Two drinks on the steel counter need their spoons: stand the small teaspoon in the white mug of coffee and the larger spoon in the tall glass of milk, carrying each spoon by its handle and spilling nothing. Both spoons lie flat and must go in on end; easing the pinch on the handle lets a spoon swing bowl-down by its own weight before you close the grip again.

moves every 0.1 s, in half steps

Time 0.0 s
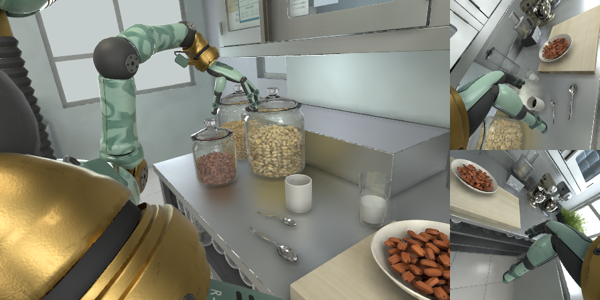C520 R502549269500600500600500493081t513490603i518589604m503590605e446537240 L502538419500600500400500507081t513510603i518411604m503411605e453503378

R497500503 L497500503
Lm500501500
Li498500500m500516499
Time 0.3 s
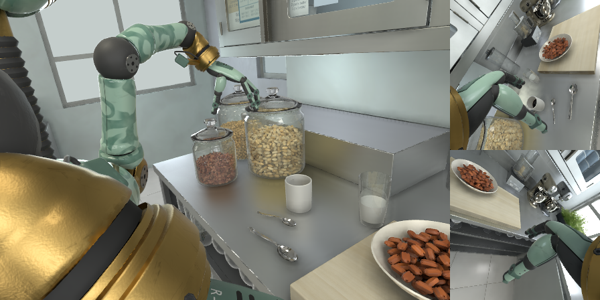C520 R502549270500600500600500493081t513490603i518589604m503590605e446537240 L502538419500600500400500507081t513510603i518411604m503412605e453503378

Li497500500m500537488
Li496500500m501547468
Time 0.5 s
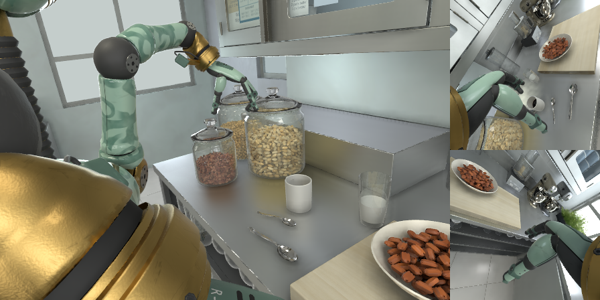C520 R502549270500600500600500493081t513490603i518589604m503590605e446537240 L502538419500600500400500507073t513510603i516411604m503439599e453503378

Li497500500m502535463
hold
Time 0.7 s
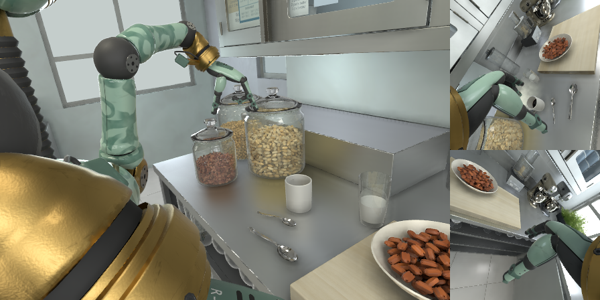C520 R502549270500600500600500493081t513490603i518589604m503590605e446537240 L502538419500600500400500507062t513510603i514411604m505462572e453503378

hold
Lm500501494
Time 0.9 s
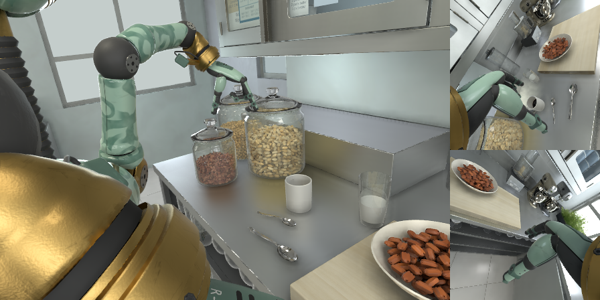C520 R502549270500600500600500493081t513490603i518589604m503590605e446537240 L502538419500600500400500507061t513510603i513411604m505464566e453503378

Lt500499500i500501500m500500496
L501510506500496500500t500492501i499508501
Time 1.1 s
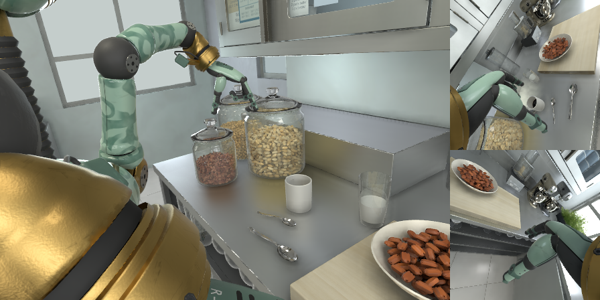C520 R502549270500600500600500493081t513490603i518589604m503590605e446537240 L502538419500600500400500507059t513510603i513412604m505464563e453503378

L505524509500488500500t500489498i499513494e524508489
L515546517500480497500t500486492i500515488m500500499e546516478
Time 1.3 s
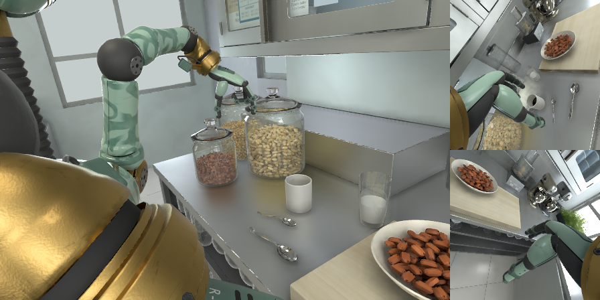C520 R502549270500600500600500493081t513490603i518589604m503590605e446537240 L503542420500600500400500501045t513501603i512424602m505464563e455503377

L524570524501472496500t500487487i501511487e555520480
R499500502 L529586528501468498500t500490489i501509492e550520489
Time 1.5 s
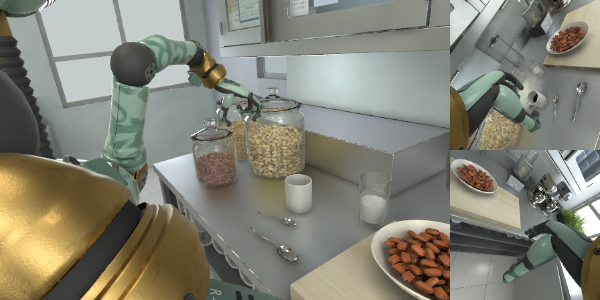C520 R503549270500600500600500493081t513490603i518589604m503590605e446537240 L507550423501600501401501489033t513492595i513431593m505464562e461505374

L527592530501468498500t500490493i501510497e545520498
L525594530501470496500t501491498i501511500e543520504
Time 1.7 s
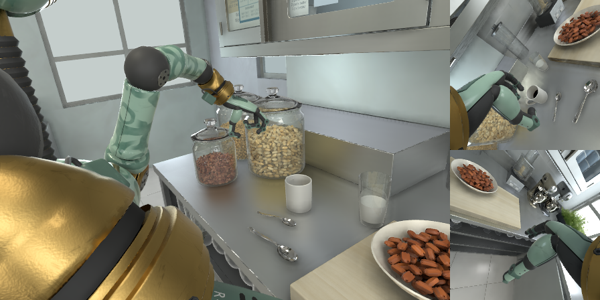C520 R503549269500600500600500493081t513490603i518589604m503590605e446537240 L509558425501600501402502480027t513488591i514435591m505464562e466508374

L521596528501472496500t500494499i500505500e537518515
L521596528501472498500i500505500e538518523
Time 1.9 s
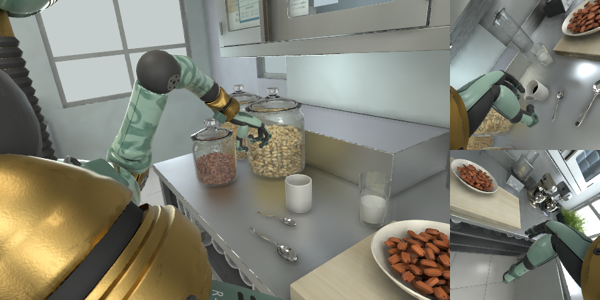C520 R503549270500600500600500493081t513490603i518589604m503590605e446537240 L513572429503600502406503467018t514483591i514441592m505464562e470509376

L523594526501472498500e545526526
L522596523500472497500i500502500e552534524
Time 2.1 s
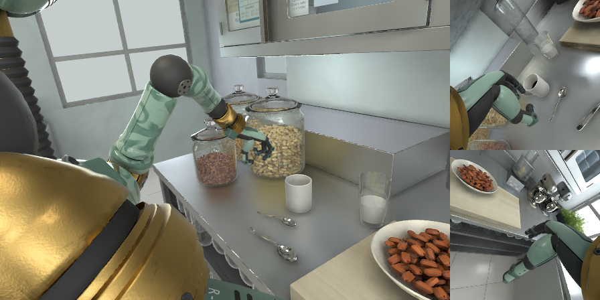C520 R502549270500600500600500493081t513490603i518589604m503590605e446537240 L515582432503600502410504457017t513482590i514443591m505464562e474512379

L521598522500472497500t501497500e559546522
L519598521503472497500t501496500
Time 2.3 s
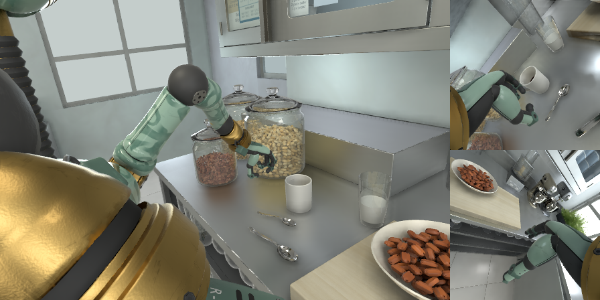C520 R502549270500600500600500493081t513490603i518589604m503590605e446537240 L517590433503600502414504450016t513482591i514443592m505464562e481517381

L518598519503472497500t501500500i500501500
L517596517501470496500t500496499i501505498m500500499e562590493
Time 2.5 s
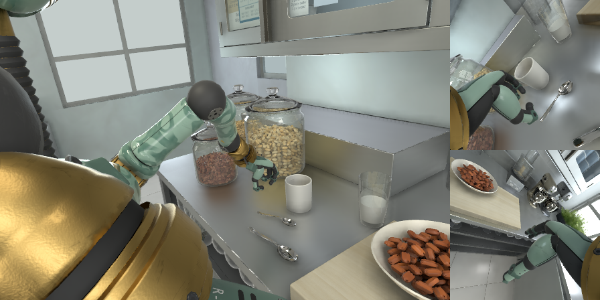C520 R503549270500600500600500493081t513490603i518589604m503590605e446537240 L520604436503600504422505438014t514480591i514444592m505464562e488524382

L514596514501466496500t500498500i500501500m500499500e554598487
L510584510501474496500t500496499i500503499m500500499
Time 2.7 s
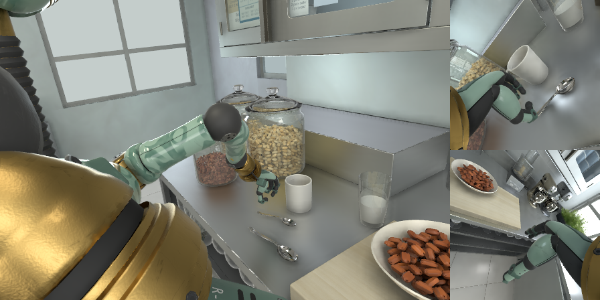C520 R503549270500600500600500493081t513490603i518589604m503590605e446537240 L521615438504600504430506429011t514478590i515445591m505463562e494535381

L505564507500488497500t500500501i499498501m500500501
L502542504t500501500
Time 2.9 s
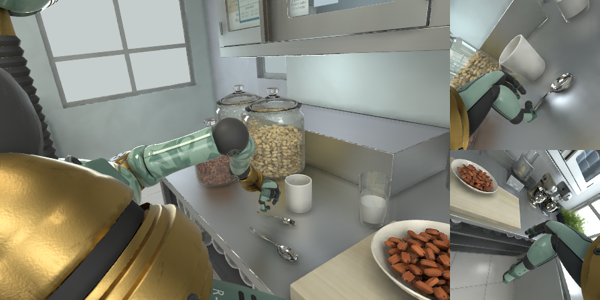C520 R503549270500600500600500493081t513490603i518589604m503590605e446537240 L522621438504600505432506427010t514477590i515445591m505464562e496542381

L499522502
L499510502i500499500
